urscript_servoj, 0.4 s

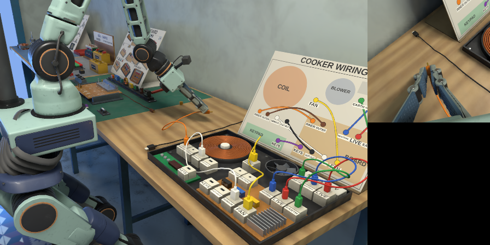R joints 6 24 11 141 -130 35 -20, 501 -71 865, 60 -34 -72, -52 -85 -3, 11. Torso joints 303. Base. Camera -195 -942 1257, 53 76 -38, 82 -58 0
servoj([0.1050, 0.4138, 0.1959, 2.4557, -2.2626, 0.6045, -0.3424])
rq_move(235)
set_torso([0.303])
set_base([0.000, 0.000, 0.0000])

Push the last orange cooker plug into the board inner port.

servoj([0.0891, 0.2876, 0.1132, 2.4032, -1.8102, 0.4847, -0.5616])
rq_move(255)
set_base([0.000, 0.000, -0.0001])
